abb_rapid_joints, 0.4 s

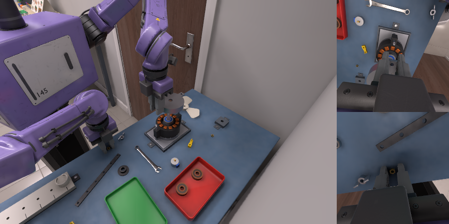R joints 96 26 68 130 57 85 -78, 292 -34 13, 0 0 -100, -37 -93 0, 21. L joints 133 26 55 108 -32 -83 -24, 445 80 172, 0 0 -100, -94 35 0, 18. Torso joints 716. Base. Camera 646 -289 544, -29 67 -68, 91 41 1
T_ROB_R: MoveAbsJ [96.4,25.6,68.1,129.9,57.3,85.0,-78.2], vmax, fine, tool0;
T_ROB_R: g_MoveTo 20.7;
T_ROB_L: MoveAbsJ [132.8,26.5,55.1,108.0,-32.1,-82.7,-23.7], vmax, fine, tool0;
T_ROB_L: g_MoveTo 17.6;
Set_torso [715.7];
Set_base [0.0,0.0,0.0];

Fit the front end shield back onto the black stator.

T_ROB_R: MoveAbsJ [96.4,25.7,68.1,130.0,57.3,85.0,-78.1], vmax, fine, tool0;
T_ROB_L: MoveAbsJ [128.6,24.5,53.1,109.7,-38.8,-75.7,-24.2], vmax, fine, tool0;
T_ROB_L: g_MoveTo 0.0;
